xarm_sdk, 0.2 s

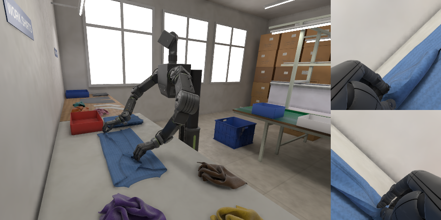R 548 -125 22, 46 11 -88, 86 20 47, 0, tips 10 41 101, 17 48 105, 1 49 106, -10 42 102, -23 43 92. L 355 331 29, 46 7 -88, -87 -13 -47, 0, tips 14 -37 102, 18 -50 105, 4 -47 105, -11 -43 102, -24 -45 92. Base. Camera 446 1151 514, -28 -93 -24, -96 28 3
right.set_servo_cartesian([547.8, -124.8, 22.1, 151.9, 0.1, 103.1])
right.set_gripper_position(0)
right.move_thumb(9.6, 41.4, 100.6)
right.move_index(17.5, 47.9, 105.3)
right.move_middle(0.7, 48.6, 105.8)
right.move_ring(-10.4, 41.7, 102.1)
right.move_little(-22.8, 43.3, 92.1)
left.set_servo_cartesian([355.2, 330.7, 29.3, -152.1, 0.3, -81.7])
left.set_gripper_position(0)
left.move_thumb(14.1, -37.0, 102.1)
left.move_index(17.6, -49.7, 105.5)
left.move_middle(3.9, -47.3, 104.6)
left.move_ring(-10.7, -43.4, 102.2)
left.move_little(-23.7, -44.9, 92.0)
base.move(0.0, 0.0, 0.0)

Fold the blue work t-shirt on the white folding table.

right.set_servo_cartesian([547.1, -125.1, 22.0, 153.0, 0.1, 103.1])
right.move_thumb(17.3, 66.4, 83.9)
right.move_index(16.5, 27.8, 95.3)
right.move_middle(3.8, 35.2, 99.2)
right.move_ring(-10.4, 41.6, 102.1)
left.set_servo_cartesian([354.8, 330.2, 29.4, -153.2, 0.2, -81.9])
left.move_thumb(14.6, -46.8, 98.1)
left.move_index(17.2, -39.6, 102.1)
left.move_middle(4.1, -43.7, 102.8)
left.move_ring(-10.7, -44.1, 102.2)
left.move_little(-23.6, -44.9, 92.0)
base.move(0.2, 0.0, 0.0)
